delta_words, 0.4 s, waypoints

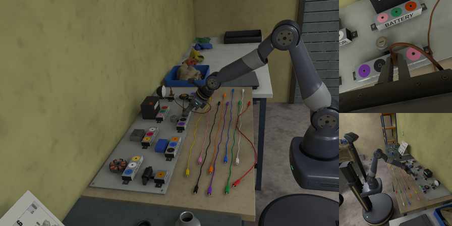R 14 633 1203, -62 75 22, 32 -1 95, 12. Base. Camera 684, -5 46 88, 99 11 0

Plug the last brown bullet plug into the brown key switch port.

R right 2 down 17 near 1 tipright 1 close 12 B500500500
